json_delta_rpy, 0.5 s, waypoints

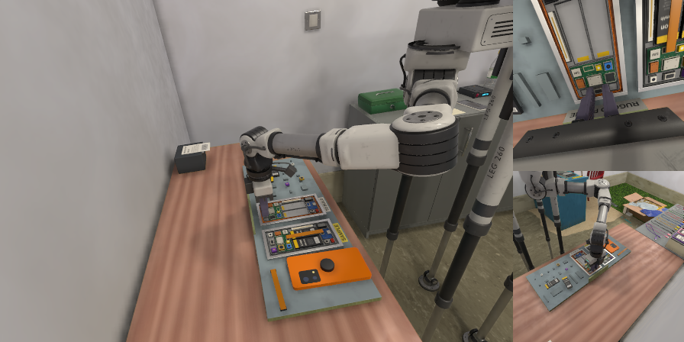R 707 38 31, 0 0 -100, -1 100 0, 15. Base. Camera 750 642 544, -5 -85 -53, -99 12 -11

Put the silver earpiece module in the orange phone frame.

{"arm": {"position": {"x": 0.0, "y": -0.1, "z": 5.7}, "grip": 0.27}, "base": {"forward": -0.6, "left": 0.2, "turn_left": 0.0}}
